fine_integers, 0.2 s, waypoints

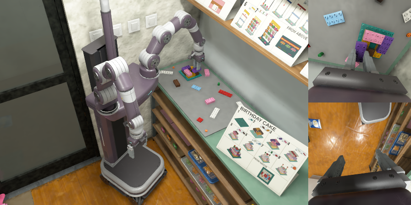R 326 -253 965, 0 0 -100, 0 100 0, 94. L 174 591 918, 1 0 -100, -94 33 0, 24. Base. Camera 977 -924 2231, -44 56 -70, 79 61 -2
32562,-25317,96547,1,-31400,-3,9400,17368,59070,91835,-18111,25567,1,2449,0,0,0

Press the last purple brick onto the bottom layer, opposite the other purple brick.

32578,-25311,96544,1,-31407,-8,9400,15777,59808,91539,-17163,26268,98,1450,2,2,2
